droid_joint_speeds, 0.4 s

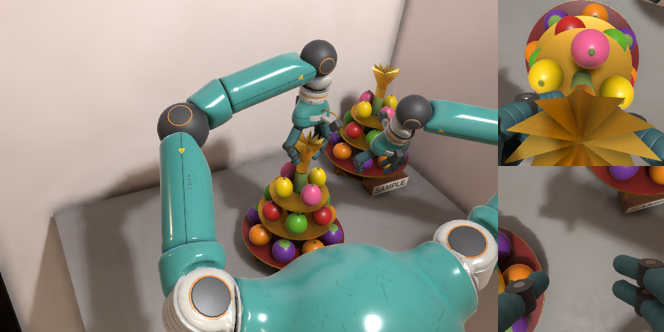R joints 123 98 -77 131 -88 81 -26, 466 -275 213, 39 -1 -92, -4 -100 0, 52, tips 0 -35 146, 12 34 147, -12 34 147. L joints 137 30 -68 78 -69 104 -166, 446 -76 296, 0 -1 -100, -37 93 -1, 29, tips 0 25 144, 12 -21 145, -12 -21 144. Torso joints 386. Base. Camera -392 331 967, 75 -25 -61, -27 -96 6

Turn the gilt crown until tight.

[0.00, 0.00, 0.00, 0.00, 0.00, 0.00, 0.00, 0.58, 0.000, 0.000, 0.000, 0.000, 0.000, 0.000, 0.000, 0.000, 0.000, 0.05, 0.02, -0.08, 0.00, 0.06, -0.04, 0.83, 0.66, 0.000, 0.015, 0.003, 0.000, -0.012, 0.006, 0.000, -0.012, 0.005, 0.000, 0.000, 0.000, 0.000]
